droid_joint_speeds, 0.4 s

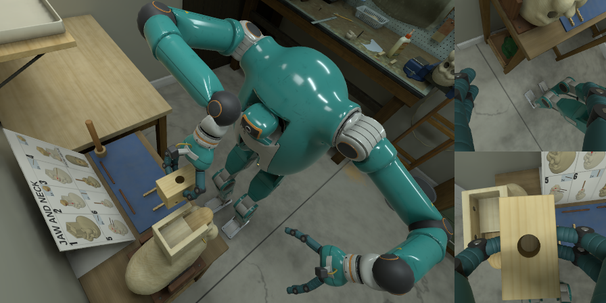R joints 114 36 -78 103 -101 84 7, 475 39 1070, 46 4 -88, -4 -100 -7, 50, tips 0 -35 135, 12 32 131, -12 32 132. L joints -12 68 32 123 -76 81 -99, 317 361 966, 26 -53 -80, -54 -77 33, 126, tips 0 75 145, 12 -74 147, -12 -74 147. Torso joints 474. Base. Camera 639 260 1620, -49 -34 -80, -75 63 20

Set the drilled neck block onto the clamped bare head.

[0.07, -0.29, 0.03, -0.28, -0.01, -0.02, -0.06, 0.72, 0.000, 0.000, 0.000, 0.000, 0.000, 0.000, 0.000, 0.000, 0.000, 0.00, 0.00, 0.00, 0.00, 0.00, 0.00, 0.00, 0.00, 0.000, 0.000, 0.000, 0.000, 0.000, 0.000, 0.000, 0.000, 0.000, 0.000, 0.000, 0.000, 0.000]
